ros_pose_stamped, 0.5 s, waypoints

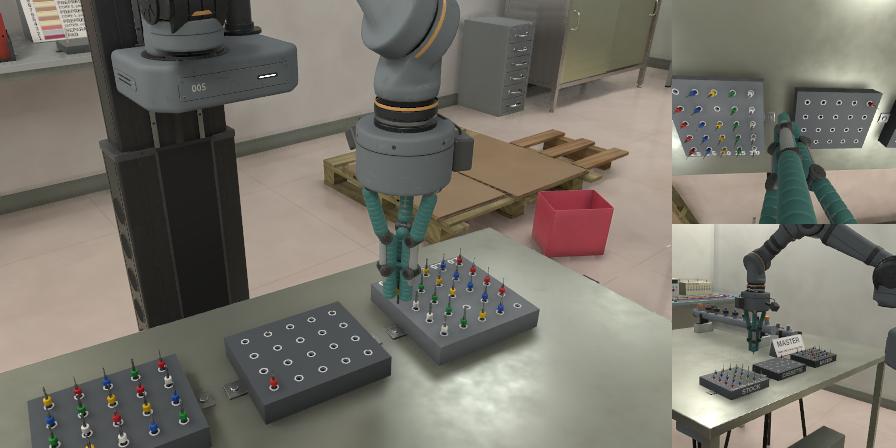R 655 -12 101, 0 1 -100, 61 -79 -1, 6. Camera 1087 -406 484, -73 51 -46, 58 81 -1
pose: {position: {x: 0.6545, y: -0.0124, z: 0.1009}, orientation: {x: -0.946, y: -0.324, z: 0.001, w: 0.004}}
gripper: {position: 0.0057}

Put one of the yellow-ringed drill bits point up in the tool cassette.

pose: {position: {x: 0.6474, y: -0.1231, z: 0.0949}, orientation: {x: -0.946, y: -0.324, z: 0.002, w: 0.002}}
gripper: {position: 0.0000}
